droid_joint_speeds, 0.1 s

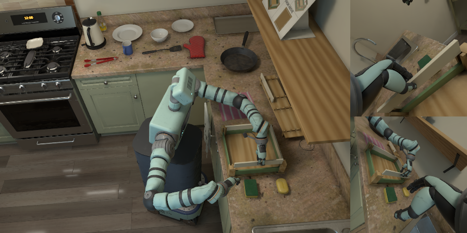R joints 32 94 3 99 155 -87 -11, 450 -354 1140, 12 19 -97, 51 83 22, 60, tips 12 3 104, 17 76 106, 4 76 105. L joints 90 20 -48 72 99 -85 25, 557 -111 1041, 1 -4 -100, -44 90 -4, 3, tips 13 -30 105, 19 -45 106, 3 -47 105. Torso joints 220. Base. Camera 508 -1023 2421, -27 60 -76, 94 34 -7

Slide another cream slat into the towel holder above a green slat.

[0.00, 0.00, 0.00, 0.00, 0.00, 0.00, 0.00, 0.26, 0.000, 0.000, 0.000, 0.000, 0.000, 0.000, 0.000, 0.000, 0.000, -0.04, -0.02, -0.01, 0.00, -0.05, 0.04, -0.03, 1.00, 0.000, 0.000, 0.000, 0.000, 0.000, 0.000, 0.000, 0.000, 0.000, 0.000, 0.000, 0.000, 0.00]
